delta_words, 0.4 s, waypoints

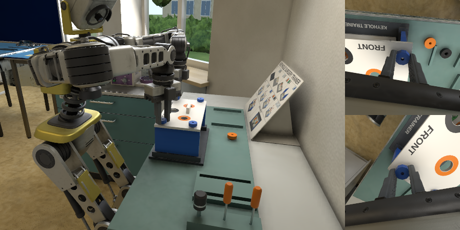R -24 332 761, 0 100 0, 76 0 65, 25. L 26 334 1000, 0 100 0, 34 0 94, 25. Base. Camera 496, 1 39 92, 100 -2 0

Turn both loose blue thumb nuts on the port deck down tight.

R right 1 cw 1 close 9 L away 1 cw 27 close 9 B500500500
